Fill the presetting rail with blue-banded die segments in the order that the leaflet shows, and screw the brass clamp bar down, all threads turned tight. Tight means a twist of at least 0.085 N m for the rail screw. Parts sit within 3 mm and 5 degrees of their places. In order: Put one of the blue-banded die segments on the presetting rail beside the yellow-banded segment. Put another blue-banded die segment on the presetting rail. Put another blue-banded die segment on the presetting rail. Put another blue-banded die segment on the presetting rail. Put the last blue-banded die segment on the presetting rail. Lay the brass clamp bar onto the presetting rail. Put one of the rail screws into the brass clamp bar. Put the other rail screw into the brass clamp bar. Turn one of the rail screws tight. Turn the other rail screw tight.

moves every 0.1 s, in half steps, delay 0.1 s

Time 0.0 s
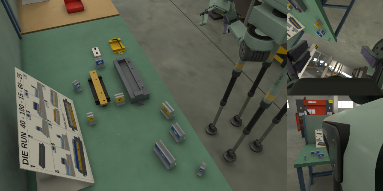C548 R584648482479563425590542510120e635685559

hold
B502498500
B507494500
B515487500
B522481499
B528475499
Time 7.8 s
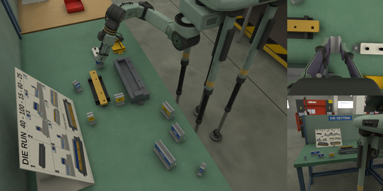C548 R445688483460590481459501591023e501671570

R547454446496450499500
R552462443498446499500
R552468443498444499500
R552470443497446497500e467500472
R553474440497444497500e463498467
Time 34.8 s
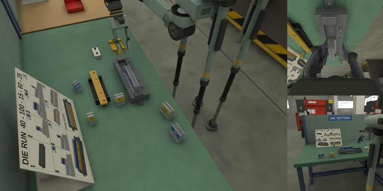C548 R476673484518586452593500536036e499651591

B490459498
B490460499
B490461499
B491463498
B492467498
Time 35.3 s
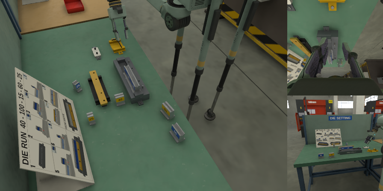C548 R473673505518586452593500536036e496651614

B493471499
B494476499
B496482499
B497488499
B499494500
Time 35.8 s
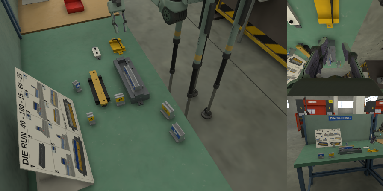C548 R470673522518586452594500535036e494651630

hold
hold
hold
hold
R501500498500498500509
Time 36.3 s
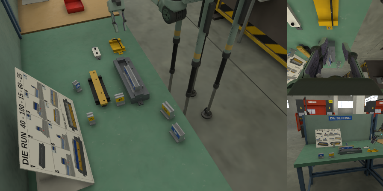C548 R470673525518586452594500535036e494651631

R507500483497490505500
R514500464495480512500
R524500441494468516500
R532500424492460521500
R537500414489454526500e439498443
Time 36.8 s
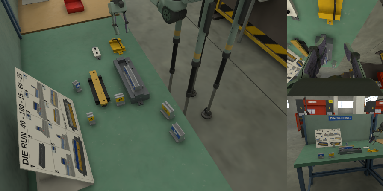C548 R473673518518586452587508548045e488652627

R535500414489452526500e440496439
R536500412489452526500e438494427
R536500412489452526500e442496423
R537500414489452526500e447494420
R536500412487450527500e450496415
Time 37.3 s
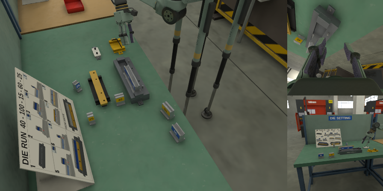C548 R483673494519586452554531578045e472651608

R536500410487452525500e455496411
R536502410487452525500
R537502414487452527500
R536500412487452527500
R536500412489454526500e479492402
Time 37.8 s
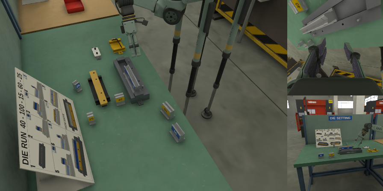C548 R494673470521585452504548587045e460649583

R534502412489454526500e487490406
R535502414487452525500e493494406
R536502412487452525500
R536502412485454527500
R536504410485452527500
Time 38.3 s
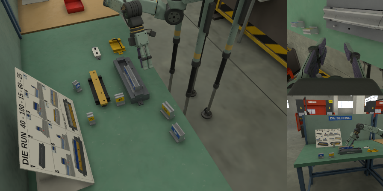C548 R504673447522585452455552572045e458648556

R534502412487454527500e513498411
R536504410487454527500e519496411
R534504412487454525500e522502414
R536504410487452525500e528504412
R534504412485452527500e533502415
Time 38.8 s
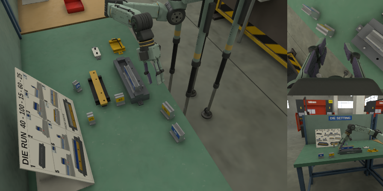C548 R515674423523585452418543537045e462648530

R534504412485452527500e537506416
R536506410485454525500e542504418
R536508410485454525500
R534508412485454527500
R534508412485456525500
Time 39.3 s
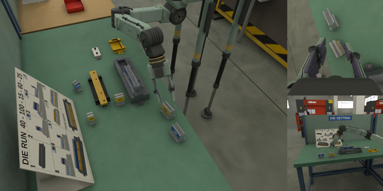C548 R525676399525584452403523491045e474649507

R528512421486462523500e553506438
R524514432489466520500e550502450
R517514451492476515500
R511514467494486508500
R503510482495494504500
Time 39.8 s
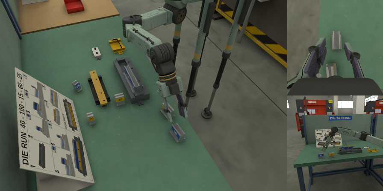C548 R534679380525584452410502456045e489651491

hold
hold
hold
R499518496
R502536491
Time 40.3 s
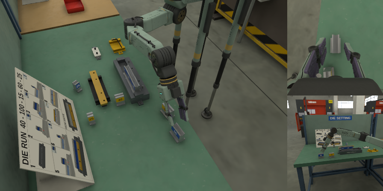C548 R534680378525584451411500454045e490652490

R504548486
R504546486
R505540490
R504526493
R501514496
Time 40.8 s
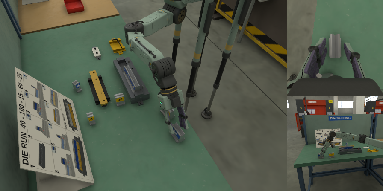C548 R535691375525584451411500454045e490658488

R500506500e500492500
Re500492500
R500498500500500500467
hold
hold
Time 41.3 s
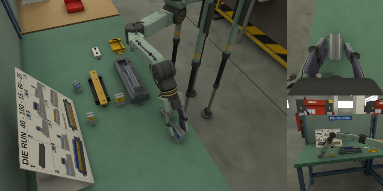C548 R536693374525584451411500454045e491658488

hold
hold
hold
hold
hold
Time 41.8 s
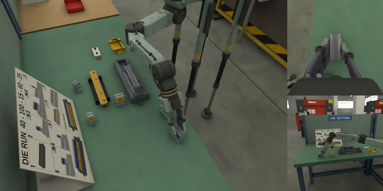C548 R536693374525584451411500454024e491658488

hold
hold
R500472500
R497444503
R488416522500502500500
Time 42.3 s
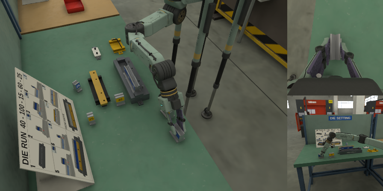C548 R535692374525584452411500454023e491658488

R473410548499502498500e469456534
R454428576499502498500e439466562
R443454596501502498500e425482583
R439470604501502496500e423498592
R436474609501502496500e429502596
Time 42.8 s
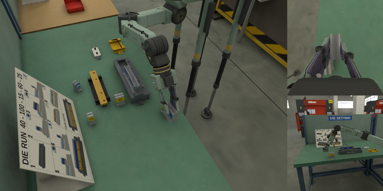C548 R528675386525584452410501456023e480649499

R436476609503502497500e438500600
R438480608503502497500e446504600
R437480611501502496500e450510607
R433482612501504496500e458516604
R435484609e468516601
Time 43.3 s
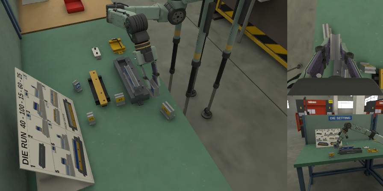C548 R509669418526583451409504458023e463650526

R436486609503502497500e474520602
R436486613503502495500e481520604
R437488611501502496500e488522606
R435490611501504498500e494528604
R433494612501504498500e501528600
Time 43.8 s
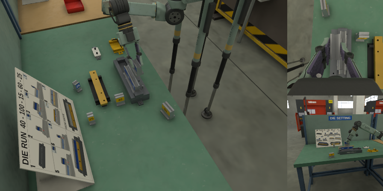C548 R491666447527583452408507461023e456656554

R436500607503502495500e506532598
R442508599e511534584
R461534564501502498500e510540560
R482556524e505542532
R498556499
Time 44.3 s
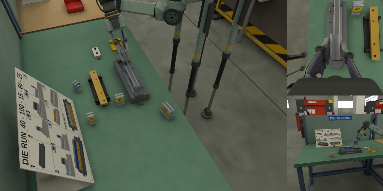C548 R475669472528583452408510463023e457665577

R503542495
R501518498
hold
hold
hold
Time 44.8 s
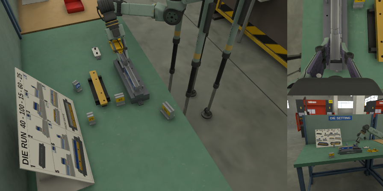C548 R475678471528584453408510463023e458672579

hold
R503504495
R503514491498500499500
R504518493
R501514496
R499506498499502502500
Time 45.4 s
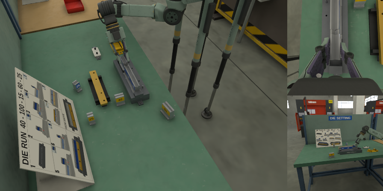C548 R476682469529583452408511463023e458674578

R498502499497502505500
R500502500496500507500
R502504501497500511500
R504506501495500512500e503496511
R504506501497500509500
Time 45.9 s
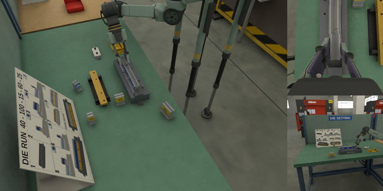C548 R476684469523584450407503464023e458675579

R504506501497500505500
R502506501
hold
R502502499
hold
hold
R500496500
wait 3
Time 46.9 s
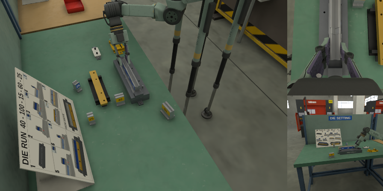C548 R477685469520584449407500463023e458675581

R500500500500500500513
hold
hold
hold
hold
hold
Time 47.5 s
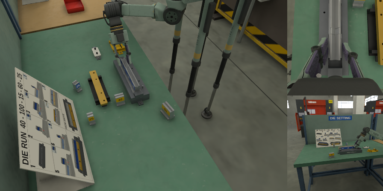C548 R477685469520584449407500463037e458675581

R499492502
R498470509
R489446512500504500509
R471428507500514500500e498450499
R450432494502524499500e498440494
R430460475502538501500e498446486
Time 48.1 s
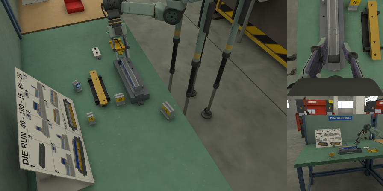C548 R475677471519584448406500466038e458669581

R415486459502548501500e497454476
R413500453502550499500e496464474
R410506452502552499500e496468466
R410510452502552501500e496468459
R410514450502552501500e497466449
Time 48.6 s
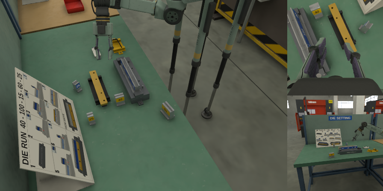C548 R452670461496585448400501509046e457657574

R412518449502552501500e498472444
R416522450501548502500e499480440
R424526456501542502500e499488442
R439528464500536500500e499496448
R458528473501524502500e499502463
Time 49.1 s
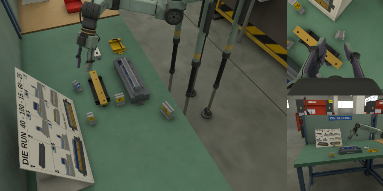C548 R431674448476586456412501548046e457650559

R476524484501512502500e499504477
R490514495
R498504499
hold
hold
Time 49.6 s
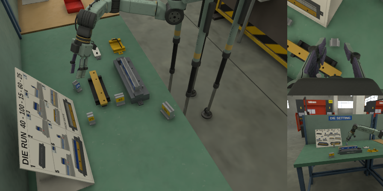C548 R423679443470587460421500561046e457651553

R498518494500506500500
R497534489500508500500
R496544487500506500500
R493546490
R494538493
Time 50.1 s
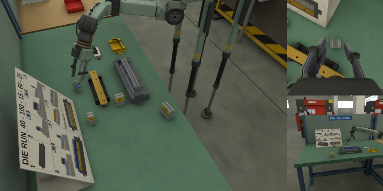C548 R423686441468587462423500564046e457653551

R496526495
R499512496
hold
hold
R500500500500500500467
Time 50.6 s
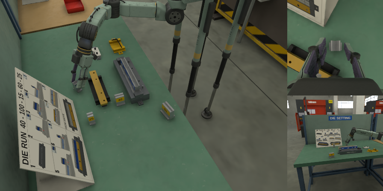C548 R422692440468587462423500564046e456657551

hold
hold
hold
hold
hold
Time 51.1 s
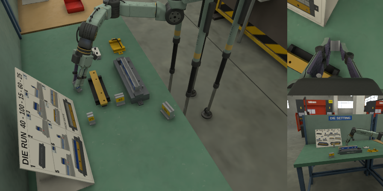C548 R422692440468587462423500564024e456657551

hold
hold
hold
hold
R501480504e502480501
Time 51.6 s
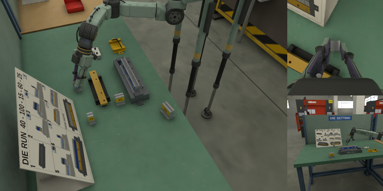C548 R422692440468587462423500564023e456657551

R509458508500496500500
R528444525498482501500
R551446543498468499500
R563454556497460497500
R570460559498456494500e502508570
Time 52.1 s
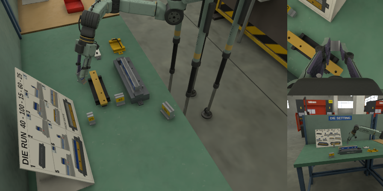C548 R429681447475586456414501551023e456654558

R570468560498456494500e504510563
R573470562498454494500e506516561
R573474562499454496500e506524555
R573476562501454496500e506520542
R575480561500454494500e506522536
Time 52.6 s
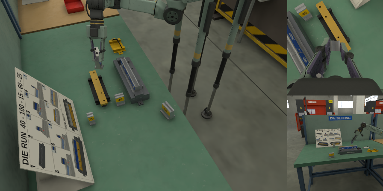C548 R449673464499586449401505511023e457657575

R572484560500454494500e506526534
R572488560501452496500e506522525
R569496555503456495500
R558512539503466495500
R540526523501476496500
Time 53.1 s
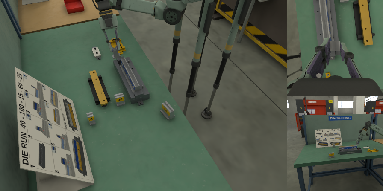C548 R467670479522586454405509472023e459664584

R523534508501486498500
R508530500
R503516497
hold
R500498500
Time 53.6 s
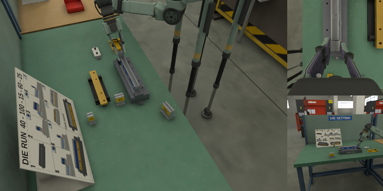C548 R471677481527586457407511464023e459670584

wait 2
R501500496
R504504493
R502508493
R501508498e501498504
R500514500
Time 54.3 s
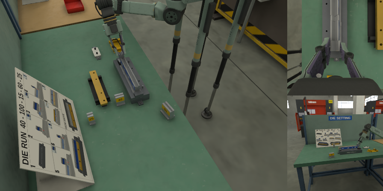C548 R472678479527586457407511464023e459671583

R500520500
R498516499501500502500
R498506499499500504500
R500504500497500509500
R502506501495502512500
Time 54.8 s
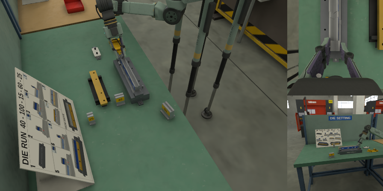C548 R472682479525587457407508463023e459672585

R504510501495502512500
R504512501497500509500
R504514499
R502512499
hold
